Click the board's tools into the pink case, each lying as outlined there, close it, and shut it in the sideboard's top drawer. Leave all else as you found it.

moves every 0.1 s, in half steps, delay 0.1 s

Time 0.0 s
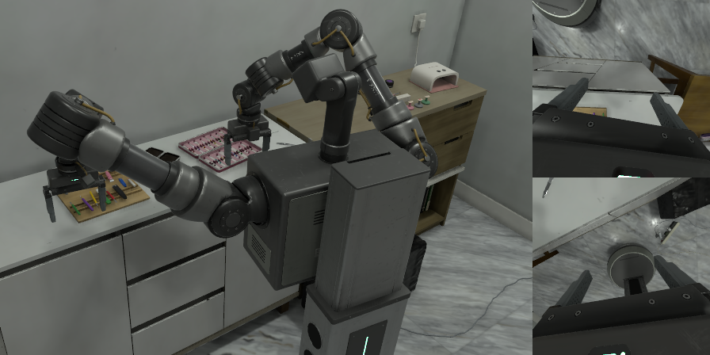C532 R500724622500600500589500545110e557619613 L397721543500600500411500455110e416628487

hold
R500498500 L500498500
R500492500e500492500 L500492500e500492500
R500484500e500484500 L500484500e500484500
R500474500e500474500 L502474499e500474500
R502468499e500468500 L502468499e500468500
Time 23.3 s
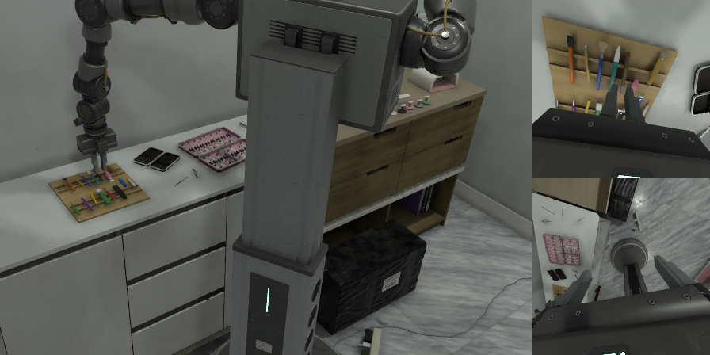C532 R579640664500600500591500459110e609536614 L384752639500600499580500559014e398620638

L489514493
hold
hold
hold
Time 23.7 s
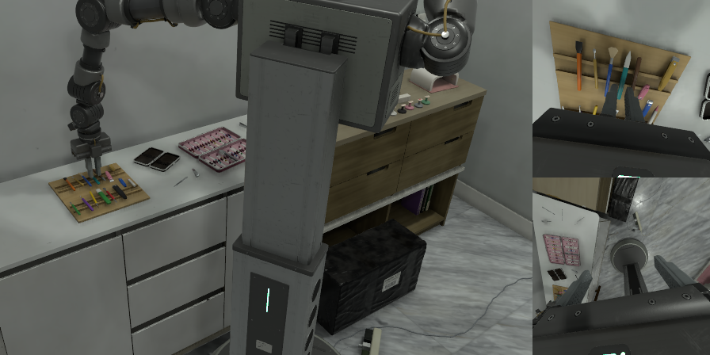C532 R579640664500600500591500459110e609536614 L381754638500600499580500559014e398623637

hold
L500510500
L501518498502498499500
L501520498
L501516498
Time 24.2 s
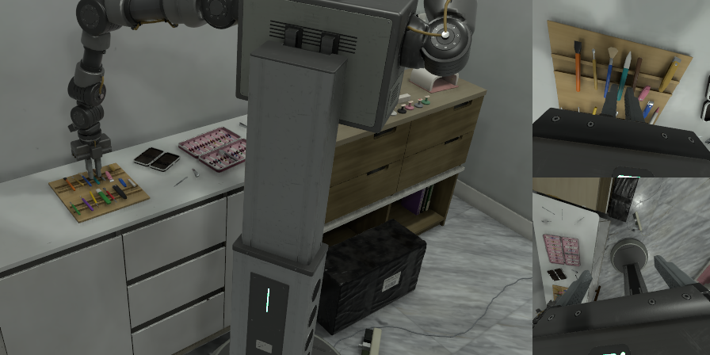C532 R579640664500600500591500459110e609536614 L381756638500600500580500560014e399625637

L500510500
hold
hold
L501500498500500500486
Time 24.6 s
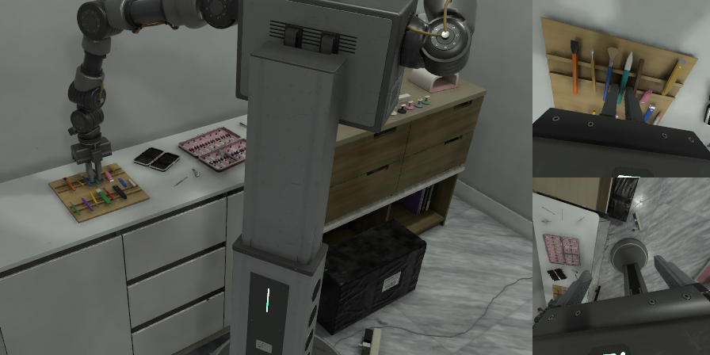C532 R579640664500600500591500459110e609536614 L381758638501600500580499560014e399628636

hold
hold
L500500500
L500498500
L500486500
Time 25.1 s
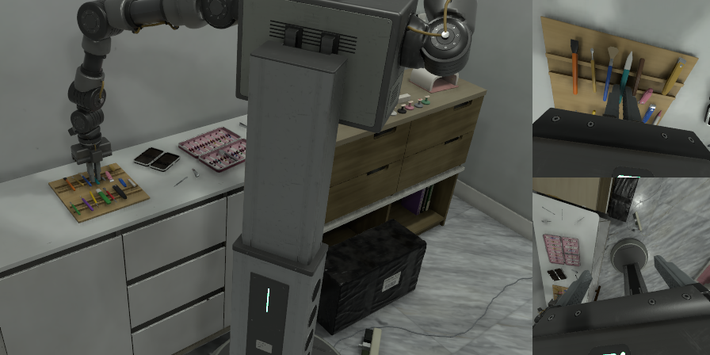C532 R579640664500600500591500459110e609536614 L381758637501600500580499560008e399628636

L507474502
L533466513501498502500
L564466527
L593472537498496501500
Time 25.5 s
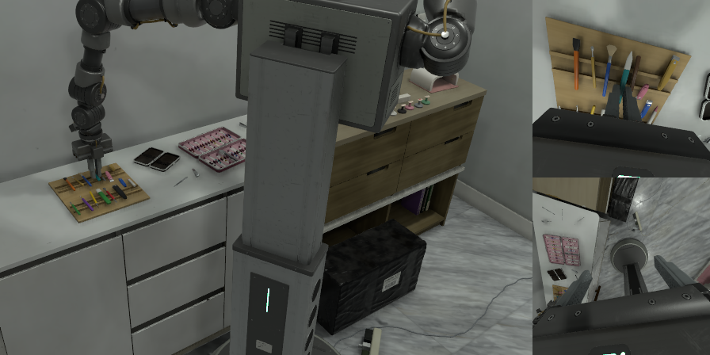C532 R579640664500600500591500459110e609536614 L384754638500600500580500560008e398623637

L607480543498496499500
L611490544499496498500
L611494544500496500500
L613498543500496500500
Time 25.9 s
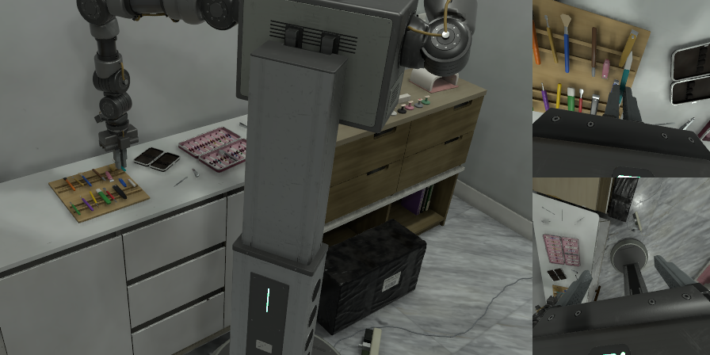C532 R580640664500600500591500459110e609536614 L403750646500600500578500563008e399618640

L611498544500496500500e518526524
L611500544500496500500e523536527
L612500548500496500500
L613500543498496501500
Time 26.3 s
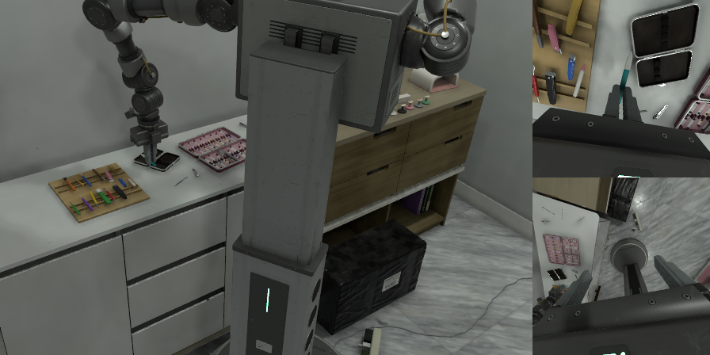C532 R579640663500600500591500459110e609536614 L426750656500600501576500565008e402622645

L613500543500496500500
L613500543500496500500
L611502544500496500500
L611506544500496500500
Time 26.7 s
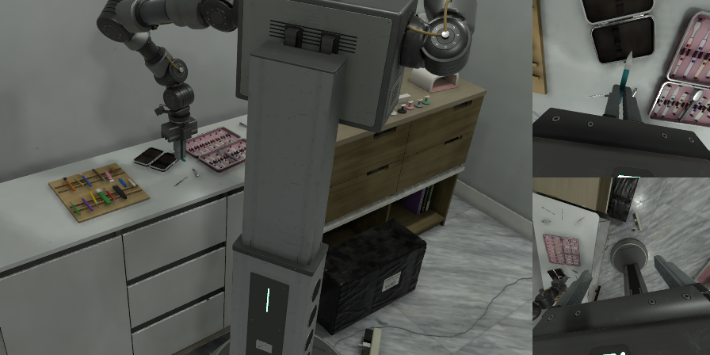C532 R579640664500600500591500459110e609536614 L448750664500600500574500567008e409633651

L609512544500496500500
L604520542500496500500
L593526537500496500500
L561528523
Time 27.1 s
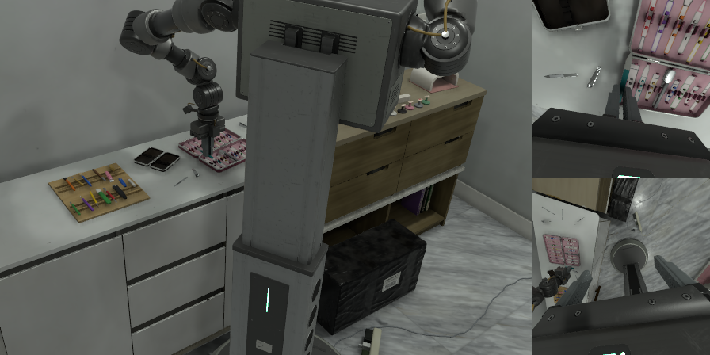C532 R579640664500600500591500459110e609536614 L470752674500600500572500569008e422645659

L533524511
L511516503
L502506499
hold
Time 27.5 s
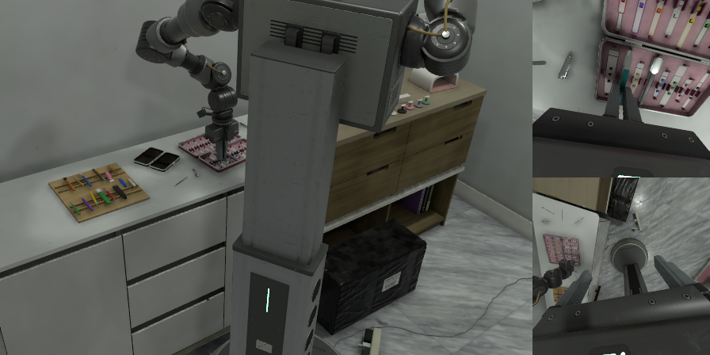C532 R580640664500600500591500459110e609536614 L479757677500600500572500570008e430652662

hold
hold
L502506499
L502514499
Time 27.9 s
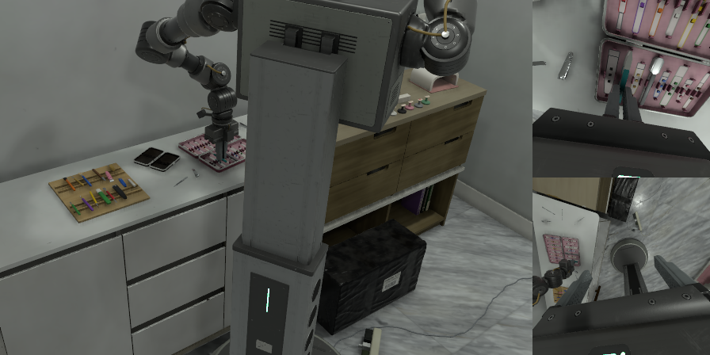C532 R579640664500600500591500459110e609536614 L478757677500600500572500570008e430652661

L502516499
L500514500
hold
L499504498500500500510
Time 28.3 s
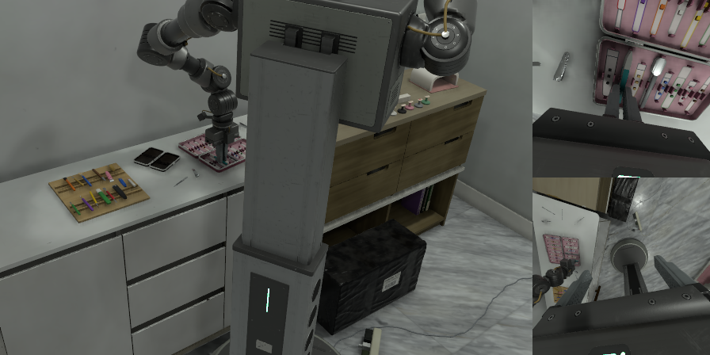C532 R579640664500600500591500459110e609536614 L479760677500600500572500570008e431653661

L500502500500500500504
hold
hold
L500498500
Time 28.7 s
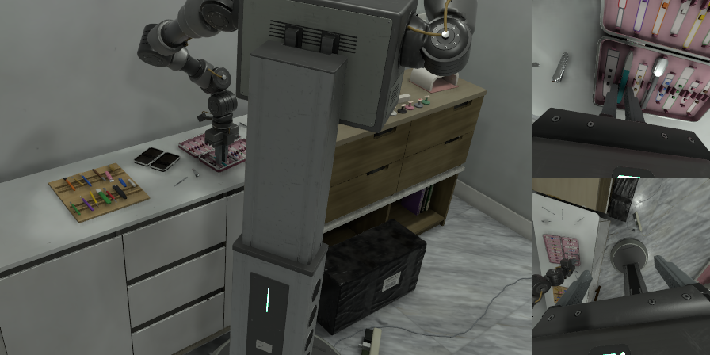C532 R579640664500600500591500459110e609536614 L479760677500600500572500570012e431654661

L499490498
L498484501
L492486509
L486494515
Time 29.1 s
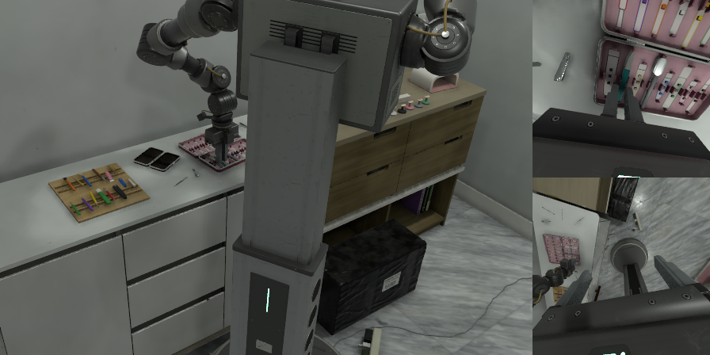C532 R579640664500600500591500459110e609536614 L478759677500600500572500570012e430653661

L487500512
hold
hold
L500500500500500500488
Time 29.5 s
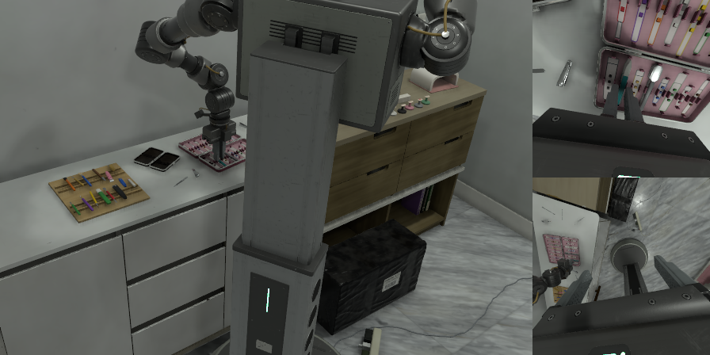C532 R579640664500600500591500459110e609536614 L476758679500600500572500570012e429652661

hold
hold
hold
hold
